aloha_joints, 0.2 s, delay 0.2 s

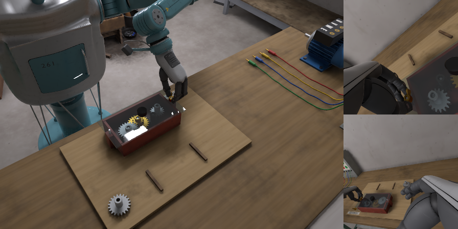R joints 99 63 -20 117 -69 91 -92, 436 -205 294, -12 82 -56, 98 0 -21, 96, tips 15 -12 123, 21 106 124, 4 106 125. L joints 133 47 -101 112 72 -83 79, 593 213 84, 1 0 -100, -97 -23 -1, 8, tips 15 -33 124, 24 -60 126, 6 -53 125. Torso joints 127. Camera 1074 -132 655, -55 39 -74, 56 83 3
[2.325, 0.818, -1.756, 1.954, 1.259, -1.447, 1.380, 0.08, 0.015, -0.033, 0.124, 0.024, -0.060, 0.126, 0.006, -0.053, 0.125, 1.730, 1.092, -0.356, 2.038, -1.204, 1.582, -1.611, 1.00, 0.015, -0.012, 0.123, 0.021, 0.106, 0.124, 0.004, 0.106, 0.125, 0.127]

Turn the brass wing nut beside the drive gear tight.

[2.289, 0.900, -1.714, 1.948, 1.310, -1.290, 1.052, 0.00, 0.017, -0.055, 0.117, 0.022, -0.048, 0.122, 0.006, -0.047, 0.121, 1.730, 1.092, -0.356, 2.037, -1.204, 1.582, -1.612, 1.00, 0.015, -0.012, 0.123, 0.021, 0.106, 0.124, 0.004, 0.106, 0.125, 0.127]
